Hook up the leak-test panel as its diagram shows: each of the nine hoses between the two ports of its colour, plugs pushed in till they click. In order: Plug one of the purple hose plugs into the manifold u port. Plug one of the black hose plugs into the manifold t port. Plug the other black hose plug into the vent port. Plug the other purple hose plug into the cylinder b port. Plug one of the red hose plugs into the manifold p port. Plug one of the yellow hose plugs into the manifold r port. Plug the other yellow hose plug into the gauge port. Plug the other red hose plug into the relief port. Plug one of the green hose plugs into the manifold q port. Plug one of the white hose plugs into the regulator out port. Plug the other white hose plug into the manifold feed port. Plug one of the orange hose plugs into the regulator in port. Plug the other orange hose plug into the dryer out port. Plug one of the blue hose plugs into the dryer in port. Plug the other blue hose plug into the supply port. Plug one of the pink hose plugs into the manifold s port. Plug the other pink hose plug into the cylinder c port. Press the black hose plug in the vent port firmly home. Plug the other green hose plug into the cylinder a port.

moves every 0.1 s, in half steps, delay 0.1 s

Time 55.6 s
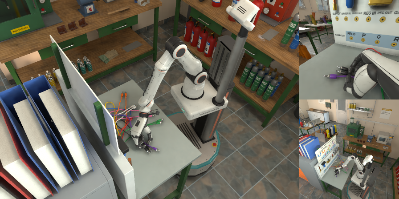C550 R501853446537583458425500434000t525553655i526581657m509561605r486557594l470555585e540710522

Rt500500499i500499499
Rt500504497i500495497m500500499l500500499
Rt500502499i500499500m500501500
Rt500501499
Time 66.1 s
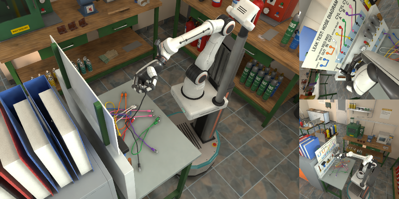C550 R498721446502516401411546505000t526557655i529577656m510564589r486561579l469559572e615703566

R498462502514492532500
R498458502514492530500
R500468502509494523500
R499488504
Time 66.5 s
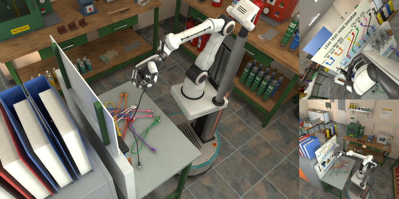C550 R498713446504528404403522502000t526557655i529577656m510564589r486561579l469559572e614703566

hold
hold
hold
R500498500500500500500
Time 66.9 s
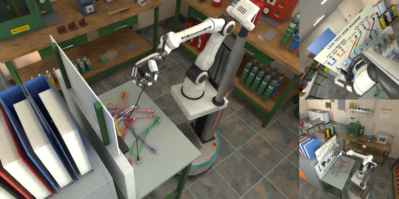C550 R498712447504530405402518502000t526557655i529577656m510564589r486561579l469559572e615703566

hold
R498488502501498506500
R497468504506496517500
R497454504509496523500i500486492
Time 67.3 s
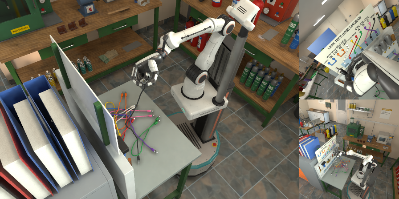C550 R498711446504530405401516501000t526557655i529577657m510564589r486561579l469559572e615703566

R500456502506496519500
R500466502500498512500
R500472502499500508500
R500478502499500506500
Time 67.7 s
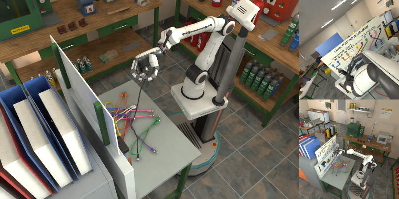C550 R498703447502535406400503499000t527557655i531577657m510564589r486561579l469559572e614703566

hold
hold
hold
hold
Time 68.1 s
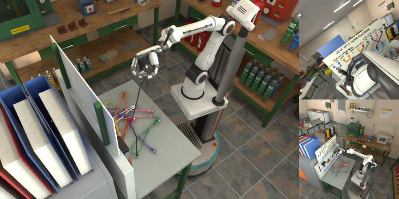C550 R498700447501535406400500499000t527557655i531577657m510564589r486561579l469559572e614703566

hold
hold
hold
hold
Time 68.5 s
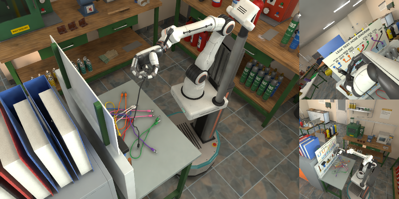C550 R498700447501534406400500499000t527557655i531577657m510564589r486561579l469559572e614703566

R498500502
hold
hold
hold
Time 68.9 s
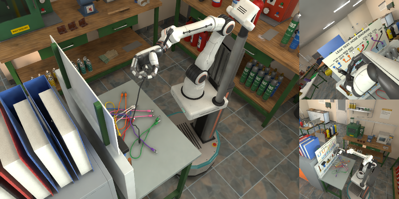C550 R498700447501534406400500499000t527557655i531577657m510564589r486561579l469559572e614702566

hold
hold
hold
hold
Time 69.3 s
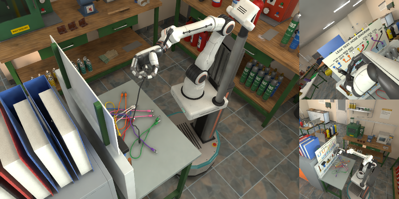C550 R498700447501534406400500499000t527557655i531577657m510564589r486561579l469559572e614702566

hold
hold
hold
hold
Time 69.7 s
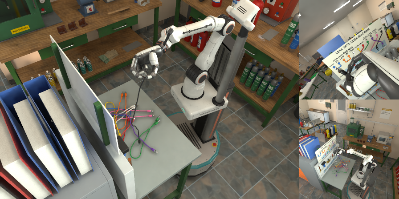C550 R498700447501534406400500499000t527557655i531577657m510564589r486561579l469559572e614702566

hold
hold
hold
hold
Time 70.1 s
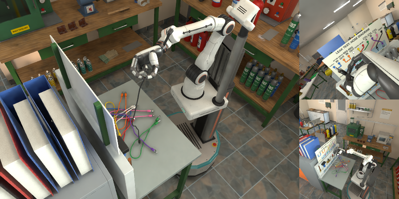C550 R498700447501534406400500499000t527557655i531577657m510564589r486561579l469559572e614702566

hold
hold
hold
R497502477499496496500
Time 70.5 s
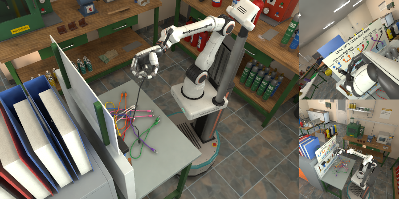C550 R498700447501534406400500499000t527557655i531577657m510564589r486561579l469559572e614702566

R494504453497492492500
R490510434494492483500
R491508428487492476500
R490508436484496472500
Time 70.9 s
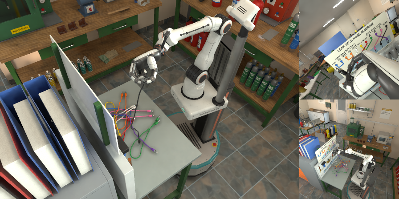C550 R497701438508532406400507494000t527557655i531577657m510564589r486561579l469559572e607700563

R491510444482498469500
R494510457480500469500
R493514463480502467500
R491518473482502467500
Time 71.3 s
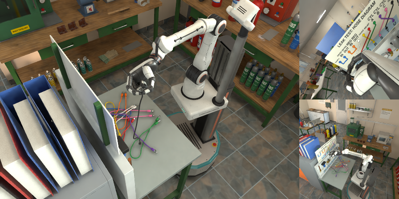C550 R496703424516517403405528490000t527557655i531577657m510564589r486561579l469559572e598697557

R488522480484504468500
R489524492486506468500
R490528499486508468500
R489528507486508468500
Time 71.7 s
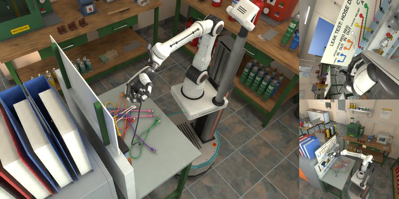C550 R493707419515502401414550488000t527557655i531577657m510564589r486561579l469559572e594696554

R491526511486508470500
R492526515486510470500
R492524517486510470500
R491524519486510470500
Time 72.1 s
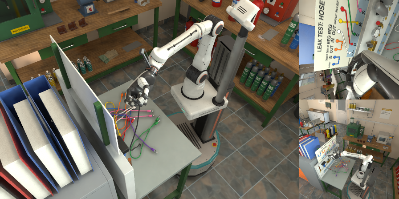C550 R491712420506488401428568487000t527557655i531577657m510564589r486561579l469559572e594696554

R493524519486510470500
R493524519486510470500
R494524517486510470500
R492524517484510470500
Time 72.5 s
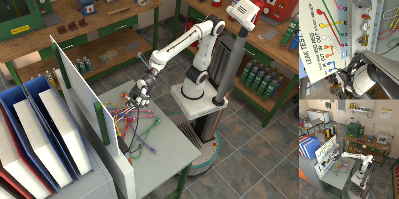C550 R488717424494476403444581484000t527557655i531577657m510564589r486561579l469559572e596696555

R491524519484510472500
R493524519486510472500
R493522519486510470500
R493522519484510470500
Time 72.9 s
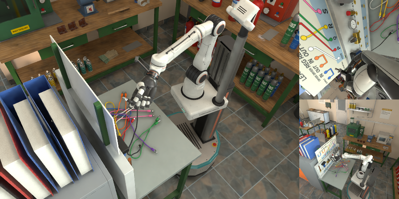C550 R486723428480468407463590477000t527557655i531577657m510564589r486561579l469559572e597696556

R491524519484510472500
R491524519484512472500
R491524519484512470500
R494522517484510472500
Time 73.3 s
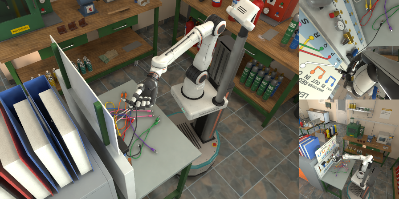C550 R483728432464463414481593468000t527557655i531577657m510564589r486561579l469559572e598697556

R491522519484510472500
R491522519484512472500
R491524519484512472500
R491522519481512473500
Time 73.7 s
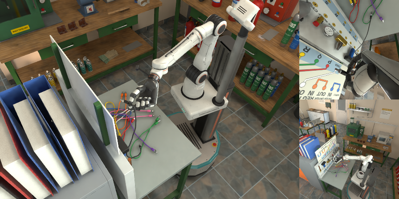C550 R480733437448463423499590457000t527557656i531577656m510564589r486561579l469559572e599697557

R491522519481512473500
R491522519482512471500
R491524519482512471500
R491522519483512474500
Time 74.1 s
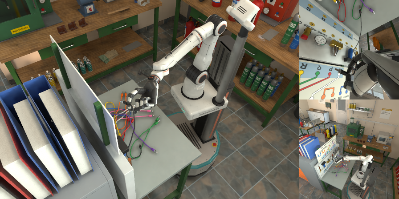C550 R478739441433466434513582444000t527557656i531577656m510564589r486561579l469559572e599697557

R489522519483512474500
R489522519481512473500
R489520519481514473500
R491520519481514473500
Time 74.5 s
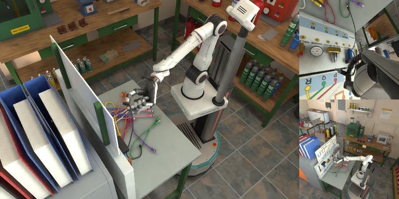C550 R475744446421473445524569432000t527557656i531577656m510564589r486561579l469559572e599697556

R491522519481512473500
R489522521481514475500
R487520521479514475500
R489522521479514475500
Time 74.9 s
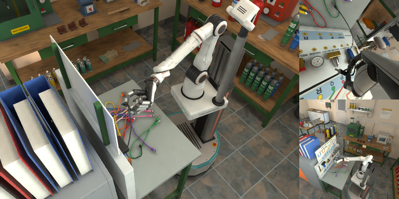C550 R472750450411483458528553420000t526557656i531577656m510564589r486561579l469559572e599697556

R489522521479514475500
R487520521479514475500
R487520521481514475500
R487522521481516475500
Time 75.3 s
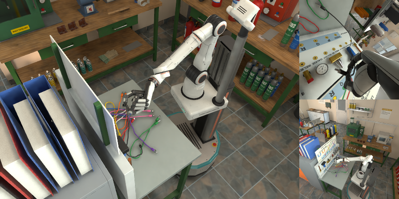C550 R469755455405496469528533410000t526557656i531577656m510564589r486561579l469559572e598696555

R487522521479516477500
R487520521479516477500
R487520521479516477500
R487520521479516477500
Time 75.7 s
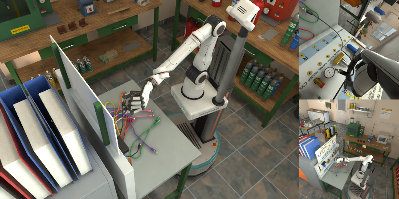C550 R466761460402511481521514403000t526557656i531577656m510564589r486561579l469559572e597696554

R487520521479516477500
R487520521479516479500
R487520523479516479500
R487520523477516479500
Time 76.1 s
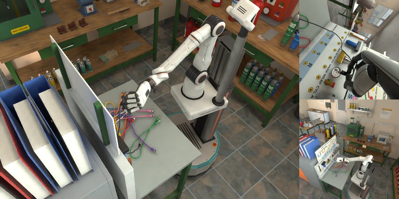C550 R463767464404526489510495401000t526557656i531577656m510564589r486561579l469559572e595696553

R487518521477518479500
R487520521479518479500
R487520521478518481500
R487522523476518481500
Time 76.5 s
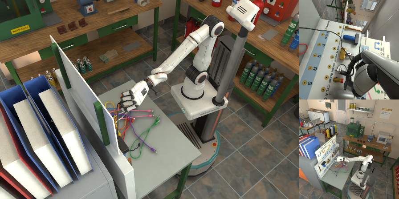C550 R460773469409541496494477403000t526557656i531577656m510564589r486561579l469559572e593696552

R487522523476518481500
R487520523478518481500
R487520523478520481500
R487520523476520481500
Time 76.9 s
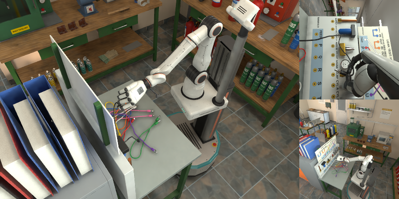C550 R457778474416554499477463410000t526557656i531577656m510564589r486561579l469559572e591695550

R487520521476518483500
R487520523476520483500
R487522523478520483500
R487522523478520485500
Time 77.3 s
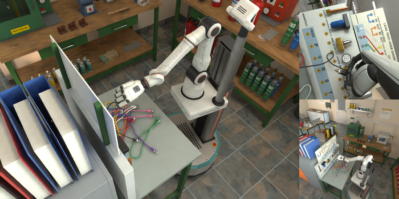C550 R455784478425566500458452423000t526557656i531577656m510564589r486561579l469559572e588695548

R487520523476520485500
R487522523476522485500
R487520523478522485500
R487522523478522485500
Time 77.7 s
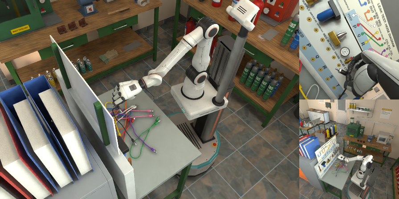C550 R452790483434575498440446441000t526557656i531576656m510564589r486561579l469559572e585695546

R487522523478522485500
R487522521477522487500
R487522523476522487500
R489524521477522487500
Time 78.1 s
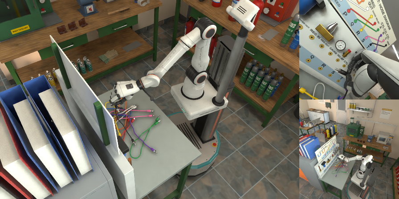C550 R450795487443582494425445463000t526557656i531576656m510564589r486561579l469559572e581695545

R487522521477522489500
R487524521477522489500
R487522521479522489500
R492514513487514492500
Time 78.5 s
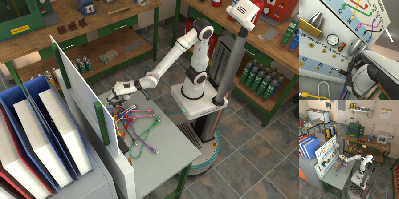C550 R447801491450585487416448486000t526557656i531576656m510564589r486561579l469559572e577695543

hold
hold
hold
hold
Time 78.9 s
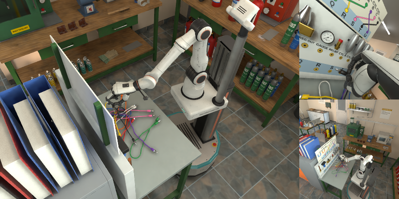C550 R446803492452586485413451494000t526557656i531576656m510564589r486561579l469559572e575695542

hold
R497510510491510495500
R490520517479520489500
R486526518475524489500
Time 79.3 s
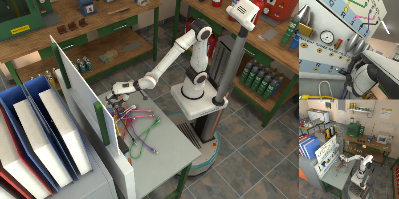C550 R446804493453587484412452498000t526557656i531576656m510564589r486561579l469559572e575696542

R486524518475524491500
R487526519477526491500
R487526519477526491500
R486526516477526491500
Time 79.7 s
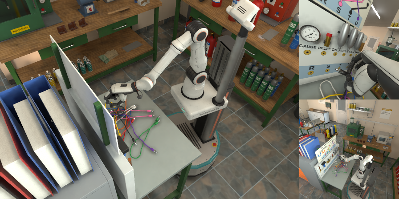C550 R443809496456587476411461523000t526557656i531576656m510564589r486561579l469559572e569696539

R486526516477524491500
R486528516477526491500
R486530518479526491500
R484532518479526491500
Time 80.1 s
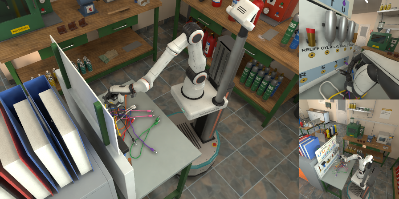C550 R439816499457585468415475546000t526557656i531576656m510564589r486561579l469559572e563698537

R482536518479528491500
R480540518481528493500
R475548521481528491500
R463554519483526492500
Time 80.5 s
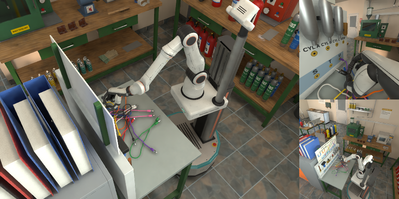C550 R435824502456582463426489566000t526557656i531576656m510564589r486561579l469559572e555701534

R456556514489522494500
R452544500494514497500
R452526484
R457512476
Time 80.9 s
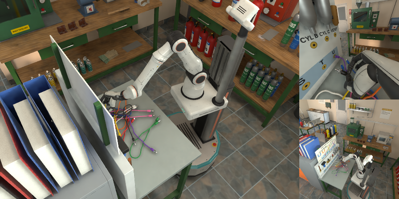C550 R425836505454580462437500578000t525557656i531576656m510564589r486561579l469559572e541708530

R463506473500500502500
R467500474
R471500478
R481500487
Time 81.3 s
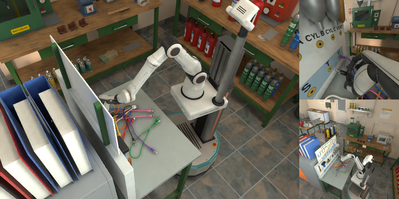C550 R416838499454580462437500578000t525557656i531576656m510564589r486561579l469559572e534713526

hold
hold
hold
hold
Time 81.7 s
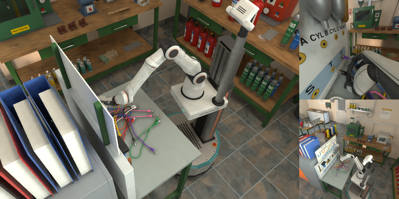C550 R414839497453580462437500578000t525557656i531576656m510564589r486561579l469559572e533714525

hold
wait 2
R504496501
hold
hold
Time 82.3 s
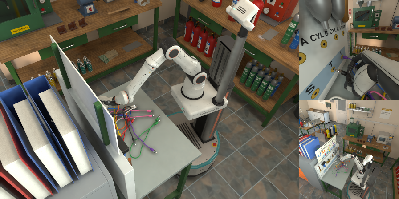C550 R414838497453580462437500578000t525557656i531576656m510564589r486561579l469559572e533714525

hold
R496504501502502498500
R492510503503502496500
R490514503505504495500
R490514503505506493500
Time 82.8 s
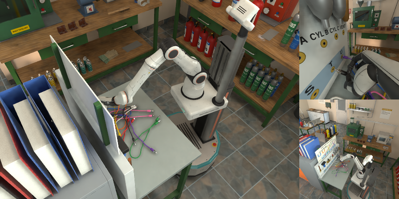C550 R413840497454581463438500578000t525557656i531576656m510564589r486561579l469559572e532715525

R490514503505506491500
R490514503505506491500
R492514501505506493500
R492510501504504497500
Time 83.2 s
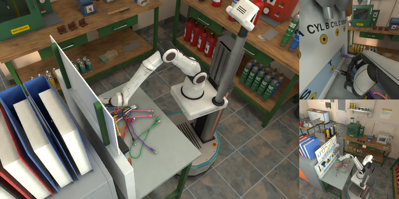C550 R410844498458585469442501581000t525557656i531576656m510564589r486561579l469559572e528719523

R496506501502502498500
hold
hold
hold
